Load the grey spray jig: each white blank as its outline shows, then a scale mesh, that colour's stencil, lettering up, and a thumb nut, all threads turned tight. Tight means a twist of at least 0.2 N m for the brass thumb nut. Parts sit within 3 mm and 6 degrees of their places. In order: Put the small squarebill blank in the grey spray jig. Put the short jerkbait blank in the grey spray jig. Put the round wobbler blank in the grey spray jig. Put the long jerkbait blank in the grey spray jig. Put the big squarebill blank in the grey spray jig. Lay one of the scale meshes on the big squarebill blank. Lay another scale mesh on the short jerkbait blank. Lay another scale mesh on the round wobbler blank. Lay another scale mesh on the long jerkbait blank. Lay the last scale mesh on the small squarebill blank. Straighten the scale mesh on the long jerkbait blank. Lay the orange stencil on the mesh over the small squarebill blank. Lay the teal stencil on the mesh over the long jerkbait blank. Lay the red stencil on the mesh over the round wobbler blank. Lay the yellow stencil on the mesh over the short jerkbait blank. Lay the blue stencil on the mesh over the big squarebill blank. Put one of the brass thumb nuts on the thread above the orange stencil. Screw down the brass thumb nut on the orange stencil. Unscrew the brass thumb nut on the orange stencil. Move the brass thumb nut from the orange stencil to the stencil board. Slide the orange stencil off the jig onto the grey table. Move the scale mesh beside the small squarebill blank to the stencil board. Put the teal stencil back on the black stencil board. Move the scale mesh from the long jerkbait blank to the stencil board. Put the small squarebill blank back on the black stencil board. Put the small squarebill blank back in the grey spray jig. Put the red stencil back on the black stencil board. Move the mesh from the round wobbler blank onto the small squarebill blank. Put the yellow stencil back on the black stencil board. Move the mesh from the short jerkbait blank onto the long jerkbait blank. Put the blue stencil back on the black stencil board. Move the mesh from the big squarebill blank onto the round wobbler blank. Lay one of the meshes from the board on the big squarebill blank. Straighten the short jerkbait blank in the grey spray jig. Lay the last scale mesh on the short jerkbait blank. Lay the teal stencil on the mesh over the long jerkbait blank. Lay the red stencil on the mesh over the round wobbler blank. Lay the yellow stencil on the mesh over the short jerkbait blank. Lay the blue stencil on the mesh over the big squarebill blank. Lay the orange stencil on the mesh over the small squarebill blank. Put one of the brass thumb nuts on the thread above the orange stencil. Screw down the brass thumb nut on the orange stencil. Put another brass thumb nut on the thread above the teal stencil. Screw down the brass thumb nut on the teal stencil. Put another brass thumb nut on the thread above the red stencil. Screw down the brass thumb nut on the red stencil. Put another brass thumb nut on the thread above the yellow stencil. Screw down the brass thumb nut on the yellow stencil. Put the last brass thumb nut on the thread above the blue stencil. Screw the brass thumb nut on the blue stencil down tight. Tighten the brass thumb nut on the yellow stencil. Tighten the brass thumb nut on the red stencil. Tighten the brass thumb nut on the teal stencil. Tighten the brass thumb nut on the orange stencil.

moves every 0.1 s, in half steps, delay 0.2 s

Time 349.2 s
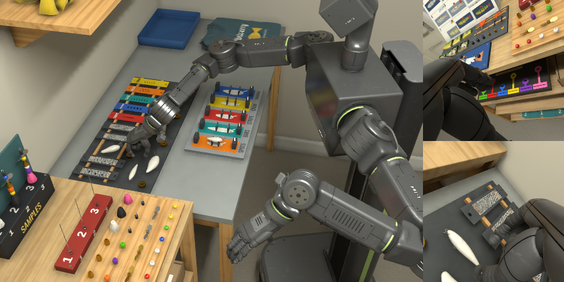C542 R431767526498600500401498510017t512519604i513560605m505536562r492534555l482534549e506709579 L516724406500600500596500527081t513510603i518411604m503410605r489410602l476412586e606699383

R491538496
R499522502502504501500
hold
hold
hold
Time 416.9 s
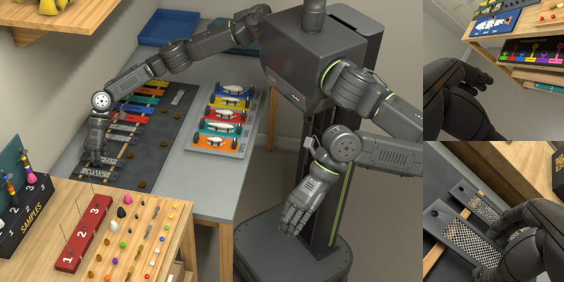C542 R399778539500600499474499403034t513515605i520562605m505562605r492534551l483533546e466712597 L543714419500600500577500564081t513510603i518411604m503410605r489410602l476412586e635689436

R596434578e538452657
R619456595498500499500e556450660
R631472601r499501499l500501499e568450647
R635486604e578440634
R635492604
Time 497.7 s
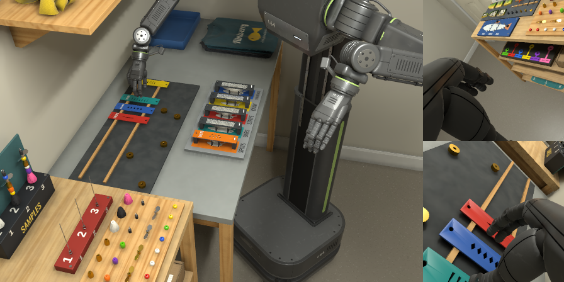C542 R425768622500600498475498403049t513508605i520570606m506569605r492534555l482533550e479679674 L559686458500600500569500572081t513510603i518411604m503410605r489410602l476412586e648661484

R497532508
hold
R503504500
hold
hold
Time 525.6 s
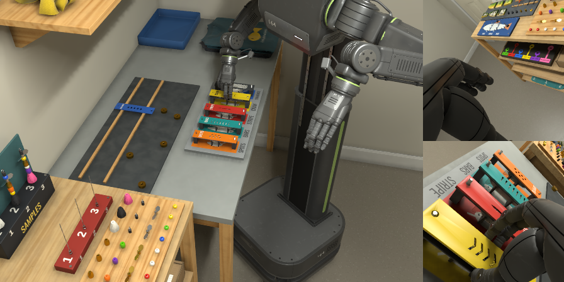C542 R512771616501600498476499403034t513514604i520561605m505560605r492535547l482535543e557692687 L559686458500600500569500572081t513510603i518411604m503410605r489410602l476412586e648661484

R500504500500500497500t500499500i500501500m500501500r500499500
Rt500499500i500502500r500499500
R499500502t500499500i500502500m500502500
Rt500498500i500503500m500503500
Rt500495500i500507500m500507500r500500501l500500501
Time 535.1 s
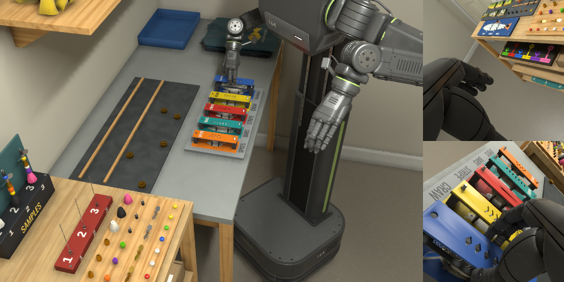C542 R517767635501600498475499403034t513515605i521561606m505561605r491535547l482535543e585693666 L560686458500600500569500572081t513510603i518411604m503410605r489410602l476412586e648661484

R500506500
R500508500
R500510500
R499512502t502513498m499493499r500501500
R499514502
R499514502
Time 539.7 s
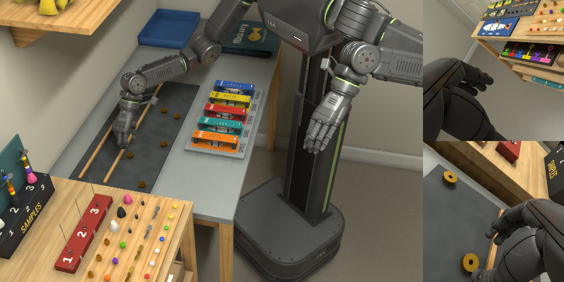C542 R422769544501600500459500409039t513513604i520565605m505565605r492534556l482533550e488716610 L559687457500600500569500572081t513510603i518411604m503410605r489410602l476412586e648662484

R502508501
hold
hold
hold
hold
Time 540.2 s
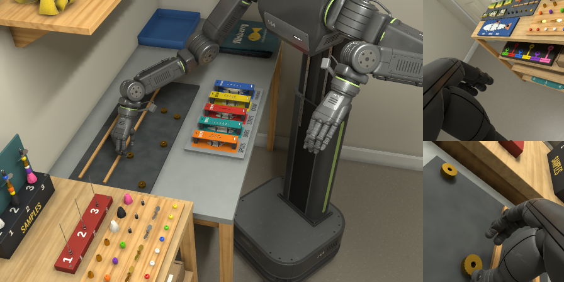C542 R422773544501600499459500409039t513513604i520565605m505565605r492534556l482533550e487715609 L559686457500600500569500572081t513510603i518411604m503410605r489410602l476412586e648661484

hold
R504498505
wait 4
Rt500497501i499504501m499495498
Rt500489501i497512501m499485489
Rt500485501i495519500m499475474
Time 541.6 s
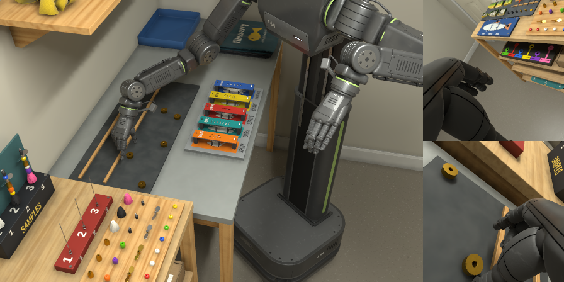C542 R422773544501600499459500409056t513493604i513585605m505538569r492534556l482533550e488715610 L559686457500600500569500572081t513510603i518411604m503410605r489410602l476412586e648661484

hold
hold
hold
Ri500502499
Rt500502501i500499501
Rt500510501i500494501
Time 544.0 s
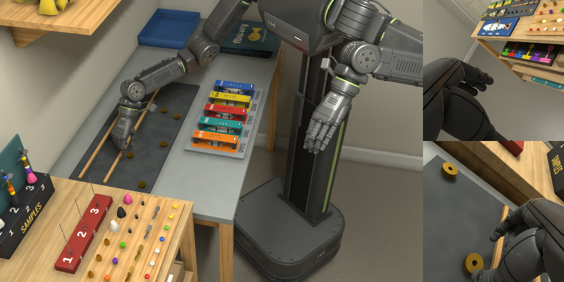C542 R422774544501600500458500409025t512513604i513565605m505537563r492534556l482533550e488715610 L559686457500600500569500572081t513510603i518411604m503410605r489410602l476412586e648661484

R500530503499500502500
R500528503
R500524503i500499500
R500514503500500500500t500505500i500495500
R500508503
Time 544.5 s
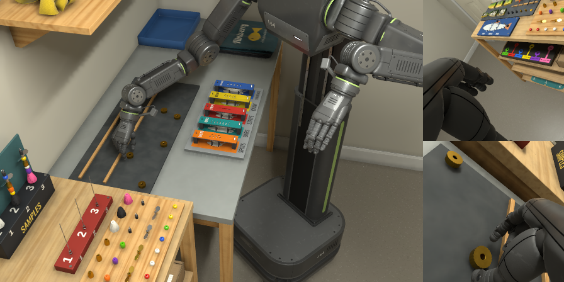C542 R422780545500600500458500409025t512513604i513565605m505537563r492534556l482533550e487715608 L559686457500600500569500572081t513510603i518411604m503410605r489410602l476412586e648661484

R500502503500500497500t500505500i500495500
Rt500504500i500495500
Rt500504500i500495500
Rt500504500i500495500
Rt500504500i500494500
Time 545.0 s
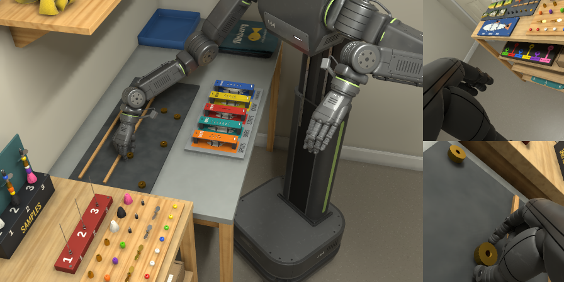C542 R422781545501600500458500409016t513519604i513558606m505537563r492534556l482533550e487714607 L559686457500600500569500572081t513510603i518411604m503410605r489410602l476412586e648661484

Rt500500499i500498500
Rt500505499i500495498m500500499r500500499l500500499
Rt501510498i501491497m500500497r500500497l500500498
R502496501t501513497i501489496l501500498
R502486501m500500497l501500498
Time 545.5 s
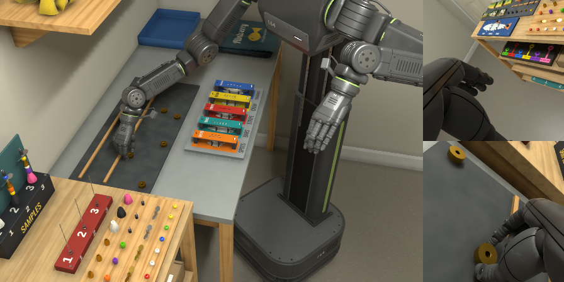C542 R422781545501600500458500409012t512521604i513555605m505537562r492534555l482533550e487714607 L559686457500600500569500572081t513510603i518411604m503410605r489410602l476412586e648661484

R500470503t501512497i502488497m500500497r500500498l501500498
R502442504t501512497r500500498
R502418504m500500497r500500498l500500498
R502402504
R502402504m500500497r500500498l500500498
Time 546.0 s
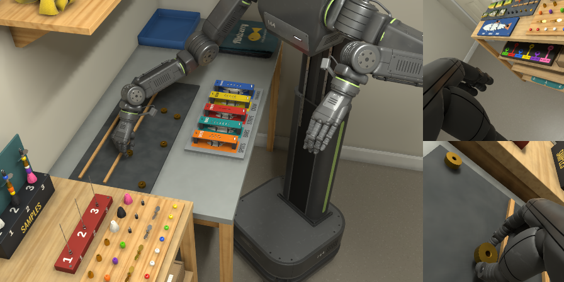C542 R422775545501600500458500409011t512522604i513554605m505537558r492534552l483533547e488715610 L559686457500600500569500572081t513510603i518411604m503410605r489410602l476412586e648661484

R500420503
R500444503
R500470503m500501498r500501498l500501499
hold
hold
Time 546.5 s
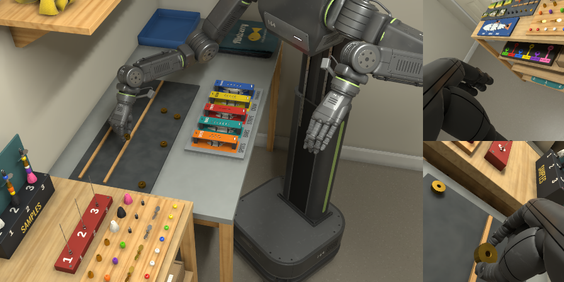C542 R422758545501600500458500409011t512522604i513554605m505537554r492534550l482533545e487716614 L559686457500600500569500572081t513510603i518411604m503410605r489410602l476412586e648661484

hold
Rr499501499l500501499
B500502498
B501509494
B503518488
B504527482
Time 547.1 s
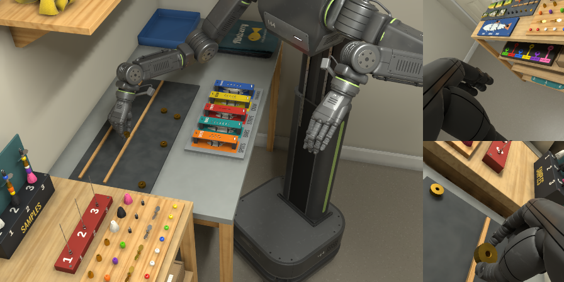C542 R422757546501600500458500409011t512522604i513554605m505538553r491535548l482535543e488715613 L559686457500600500570500572081t513510603i518411604m503410605r489410602l476412586e648661482

B506536477
B507543472
B508548468
B509552465
B510556463
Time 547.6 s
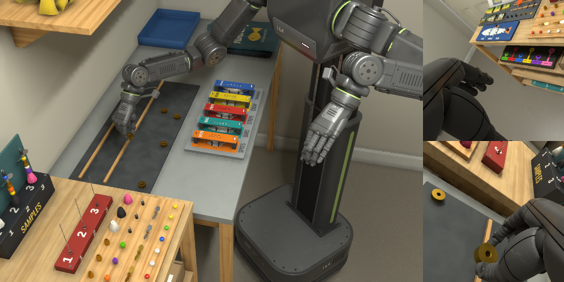C542 R427757542501600500450500413011t512522604i513554605m505538553r491536547l482535543e499715603 L556686442500600500575500566081t513510603i518411604m503410605r489410602l476412586e646661458

B510559461
B510559461
B510558461
B510556463
B509553465
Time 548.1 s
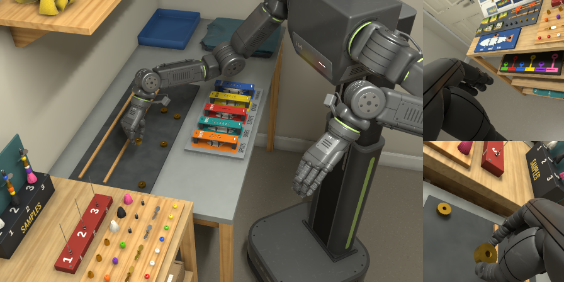C542 R434757535501600500438500422011t512522604i513554605m505538553r491536547l482535543e515715585 L547687418500600500584500554081t513510603i518411604m503410605r489410602l476412586e639661419

B508548468
B507542472
B506535476
B504528481
B503519487
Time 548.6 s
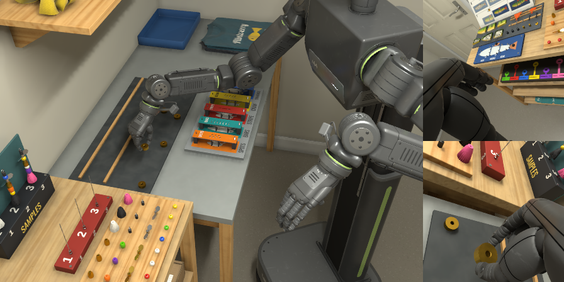C542 R440757528501600500429500430011t512522604i513554605m505538553r491536547l482535543e525715569 L537687398500600500590500543081t513510603i518411604m503410605r489410602l476412586e629661390

B501510494
hold
hold
hold
hold
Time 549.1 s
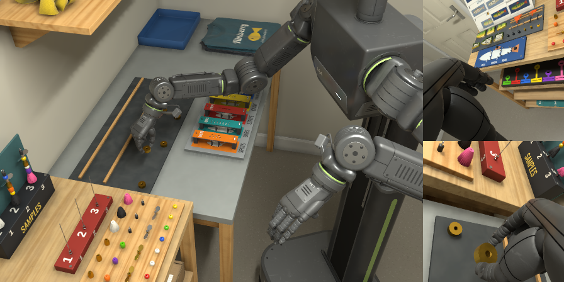C542 R441757527501600499427500432011t512522604i513554605m505538553r491536547l482535543e527716566 L535686394500600500592500540081t513510603i518411604m503410605r489410602l476412586e627661384

hold
hold
hold
hold
hold
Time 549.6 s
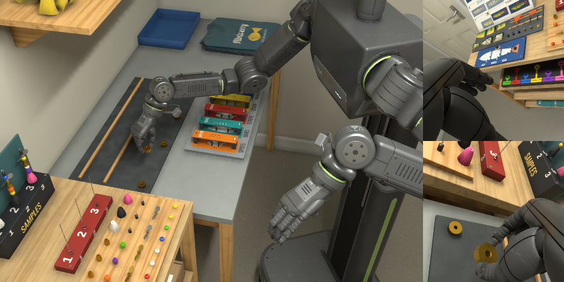C542 R441757527501600499427500432011t512522604i513554605m505538553r491536547l482535543e527715566 L535687393500600500592500540081t513510603i518411604m503410605r489410602l476412586e627661385

R500502503 L502502504
R502512501t502512497r500501499e498512499 L502512501e498512499
R502520501e498522499 L502522501e498522499
R502522501e498526499 L502522501e497524498
hold
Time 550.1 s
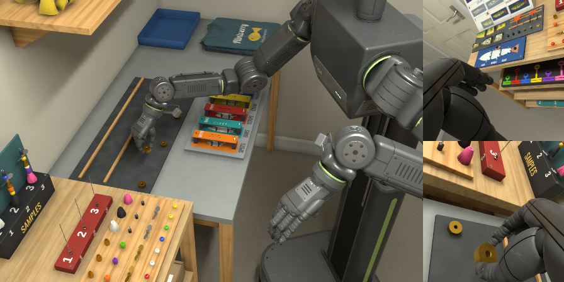C542 R441759527501600499427500432011t512522604i513554605m505538553r491536547l482535543e527717566 L535688394500600500592500540081t513510603i518411604m503410605r489410602l476412586e627663385

hold
hold
hold
R503488502
R503478502
R509476504500498500500
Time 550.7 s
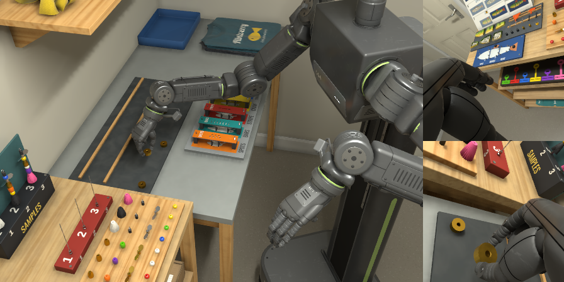C542 R441761527501600499427500432011t513522604i513554605m505538553r491536547l482535543e527719566 L535690394500600500592500540081t513510603i518411604m503410605r489410602l476412586e627665385

R517482507500494500500
R538492516500484500500
R559500524500474500500
R578506532500460500500e539510568
R589506538500448500500e537496592
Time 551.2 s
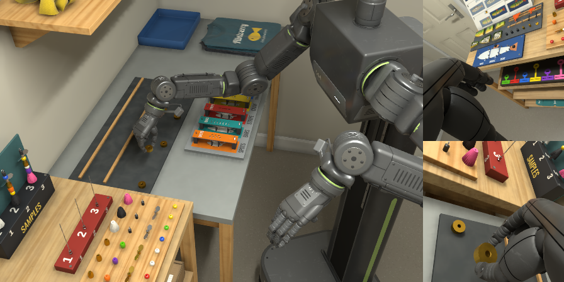C542 R445757528501600500430500428011t513522604i513554605m505538553r491536547l482535543e530721570 L534690394500600500592500540081t513510603i518411604m503410605r489410602l476412586e627665385

R593506539498440499500e529480606
R594508537498436499500e521468603
R590508536498434499500e513460597
R588508535498434499500e508454588
R587506534500432497500e502450578
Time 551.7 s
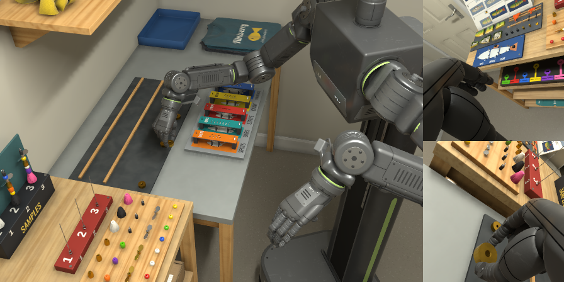C542 R463759536500600500463500407011t513522604i513554605m505538553r491536547l482535543e537717591 L535690394500600500592500540081t513510603i518411604m503410605r489410602l476412586e627665385

R584506534500432497500e497446568
R584506534498432499500e495446558
R584506534498432499500e494446552
R584506534498432499500e493448547
R586506536500432497500e494448542
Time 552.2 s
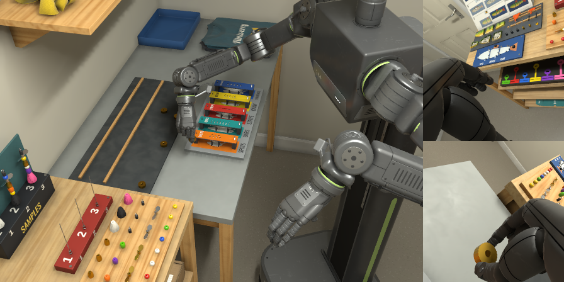C542 R481760543499600500512501401011t513522604i513554605m505538553r491536547l482535543e537706606 L534690394500600500592500540081t513510603i518411604m503410605r489410602l476412586e627665384

R587506537500434497500e494448538
R592506537500436497500e498448536
R594506537498440499500e501448536
R593506539498446499500e504450532
R582508533498458499500e507462528
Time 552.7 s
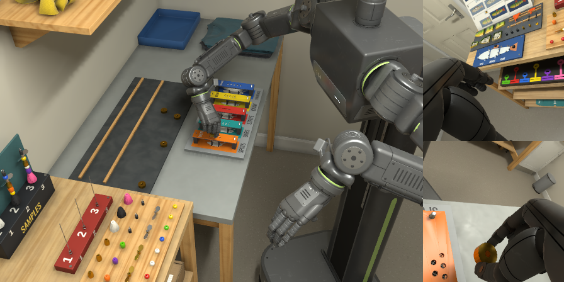C542 R499762550500600500558500418011t513522604i513554605m505538553r491536547l482535543e537695614 L534690394500600500592500540081t513510603i518411604m503410605r489410602l476412586e627665384

R563510526500470500500
R538518516501482498500
R518522509
R508518503
hold
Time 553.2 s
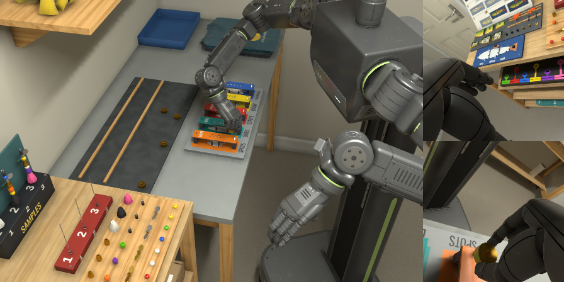C542 R513765556500600500576500435011t513522604i513554605m505538553r491536547l482535543e538691618 L535690394500600500592500540081t513510603i518411604m503410605r489410602l476412586e627665384

hold
R502500501
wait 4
R500498500
hold
hold
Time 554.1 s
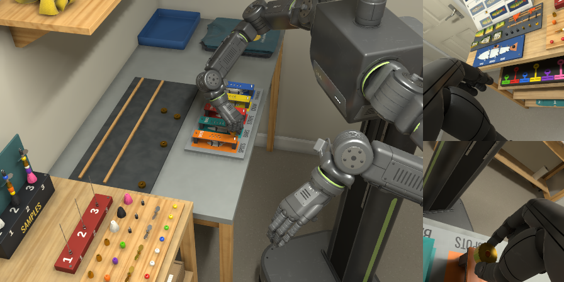C542 R513766556500600500577500436011t513522604i513554605m505538553r491536547l482535543e538691618 L534690394500600500592500540081t513510603i518411604m503410605r489410602l476412586e627665384

R502500494
R504502488499500502500
R505504486
R507504488
R504502491
hold
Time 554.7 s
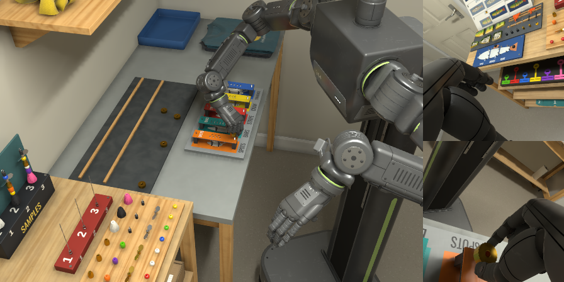C542 R514767554500600500577500436011t513522604i513554605m505538553r491536547l482535543e538693617 L534690394500600500592500540081t513510603i518411604m503410605r489410602l476412586e627665384

R501502498
R503506500
R502508501
R502510501
R502508501
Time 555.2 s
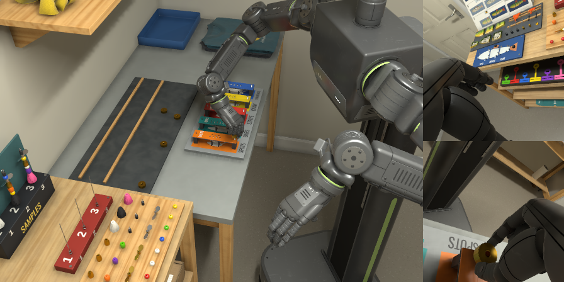C542 R514768553500600500577500436011t513522604i513554605m505538553r491536547l482535543e537693616 L534690394500600500592500540081t513510603i518411604m503410605r489410602l476412586e627665384

R502508501
hold
R502502501500504500500
R502500501500518500500
R500500500500538500500
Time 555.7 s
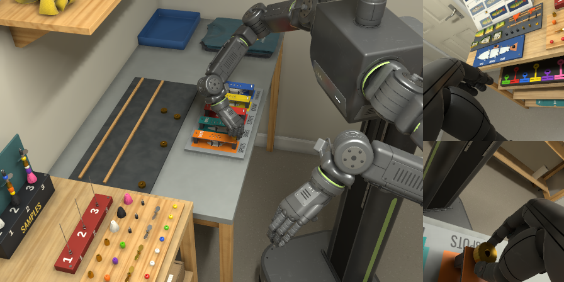C542 R514770553500600500576500436011t513522604i513554605m505538553r491536547l482535543e538694616 L535690394500600500592500540081t513510603i518411604m503410605r489410602l476412586e627665384

R500500500500560500500
R502500501498578499500
R502500501497586500500
R502500501499590502500
R502500501500592500500
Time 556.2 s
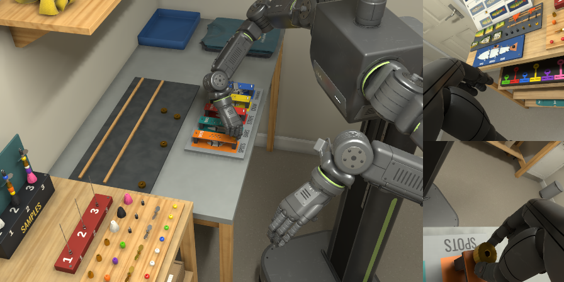C542 R514770553500600500542500409011t513522604i513554605m505538553r491536547l482535543e543690622 L535690394500600500592500540081t513510603i518411604m503410605r489410602l476412586e627665384

R502500501500592500500
R500502503500592500500
R502500501497592500500
R503500500497590500500e551510512
R502500497496590502500
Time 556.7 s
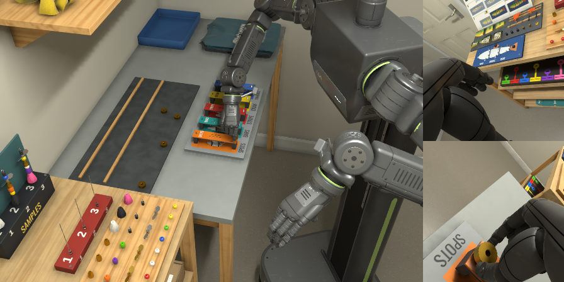C542 R514770553500600501475501403011t512522604i513554605m505538553r491536547l482535543e549683627 L535690394500600500592500540081t513510603i518411604m503410605r489410602l476412586e627665384

R501500498499592502500
R500500500499594502500
R500500503500596503500
R499500504500596503500t506513497i501491497
R501500506502596501500
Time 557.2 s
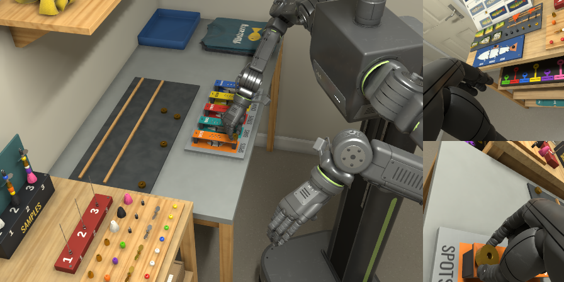C542 R514770553501600498421500439011t509521604i513553605m505538553r491536547l482535543e567694626 L534690394500600500592500540081t513510603i518411604m503410605r489410602l476412586e627665384

R502500504503596500500
R502500504503596500500
R503500502503594500500
R502500501503582500500
R503500500503568500500
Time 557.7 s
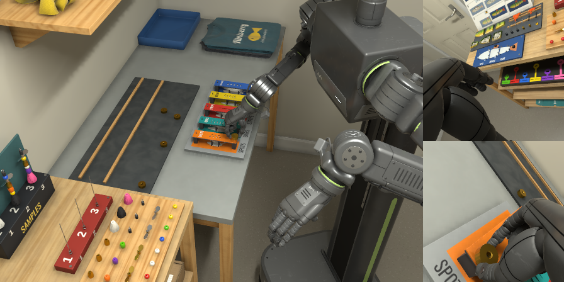C542 R514770553500600498400500503011t512522604i513554605m505538553r491536547l482535543e589715608 L535690394500600500592500540081t513510603i518411604m503410605r489410602l476412586e627665384

R503500500501544498500e529538427
hold
hold
hold
hold
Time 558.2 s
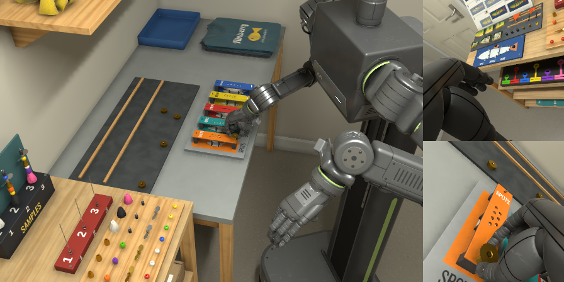C542 R514770553500600499406500534011t512523604i513554605m505538553r491536547l482535543e595723595 L535690394500600500592500540081t513510603i518411604m503410605r489410602l476412586e627665384

hold
R502500501500500500500t502506499i501494499
R499500502499496502500t500499500i500499500
R499500502500472500500i500501500
R499500502500442500500t500498500i500501500
R499500502503404500500t500498500i500502500
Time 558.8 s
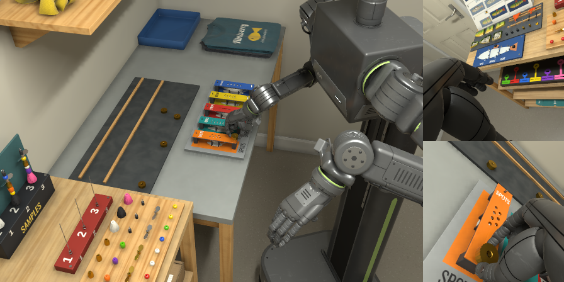C542 R514770553499600499404500530013t512521604i512555606m505538553r491536547l482535543e594722596 L535690394500600500592500540081t513510603i518411604m503410605r489410602l476412586e627665384

R500500500502378501500t500498500i500503500e400386650
R502500501500362500500t500494500i500507500m500499503r500499503l500500501
R503500500498360499500t500494500m500500505l500498505
R502498504498372499500t500496500m500500505r500498506
R502496507498388499500t501500500m500500505r500500503l500499502
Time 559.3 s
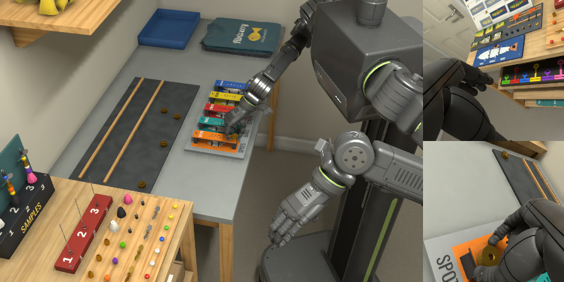C542 R514770552500600500415500447022t512515604i512562606m505537555r492535549l482534545e573700623 L535690394500600500592500540081t513510603i518411604m503410605r489410602l476412586e627665384

R500496510498400499500m500500504r500501503l501500501
R499496512500406500500m500499504r500500502l501500501
R497496510499408502500r500500502
R498496506499406502500t500502500i500496500r500498502l500500502
R501496498497390500500t500505500i500494500r500499502l500500502
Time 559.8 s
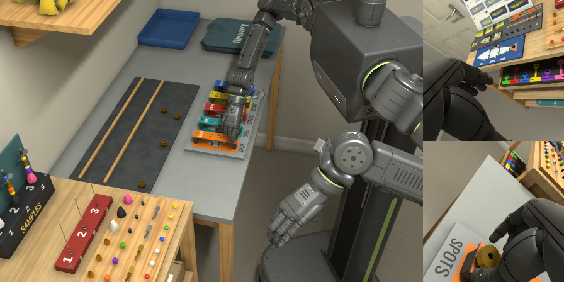C542 R514770554500600501476501403022t513515604i512564606m505536562r492535554l482533548e549683627 L534690394500600500592500540081t513510603i518411604m503410605r489410602l476412586e627665384

R501496496497376498500i500493500
R501494496497378498500t500505500i500494500
R502494497497396498500t500504500
R501496498498448499500t500504500
R502498501500504500500t500502499i501495498
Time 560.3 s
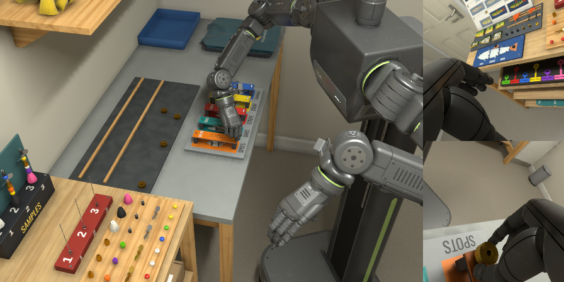C542 R514770553500600499555500416013t513521605i513556606m505536562r492534556l482533550e541690620 L534690394500600500592500540081t513510603i518411604m503410605r489410602l476412586e627665384

R502500501500556500500t500508498i502489497m500500498r500500498l500500498
R502500501500586500500t500513496i502485495m500500497l501500498
R502500501500602500500t501514496r500500497
R500500503500608500500t503515496i502486495m500500497l501500498
R500500503500608500500m500500497r500500498
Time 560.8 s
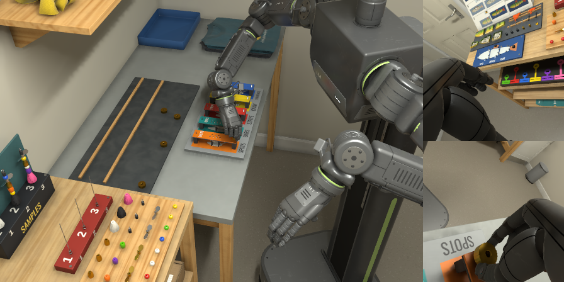C542 R514770553500600500524500403010t511522604i513553605m505536560r492534554l483533548e545687624 L535690394500600500592500540081t513510603i518411604m503410605r489410602l476412586e627665384

R502498501498604499500r500500498l500500498e542486521
R504498498496602499500t503513496i502485495m500500497r500500498l500500498
R502498497496602502500e586546504
R501498498496604502500m500500497r500500498l500500498
R499498502498610503500
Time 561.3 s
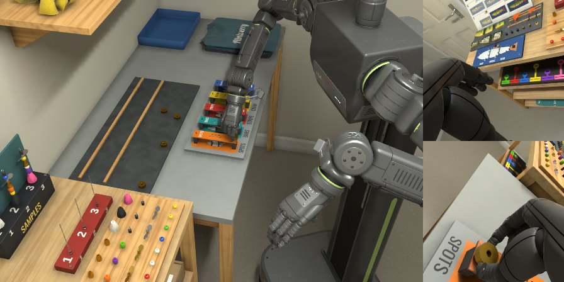C542 R514770553501600500451501413011t510522604i513553605m506536556r492534551l482533546e555686628 L534690394500600500592500540081t513510603i518411604m503410605r489410602l476412586e627665384

R499498504500614503500t507515496i502488496m500501498r500500498l500501498
R501496506502614501500
R502498504502614501500
R502498504502614501500t506516496r500501499l500501499
R503498502502604501500
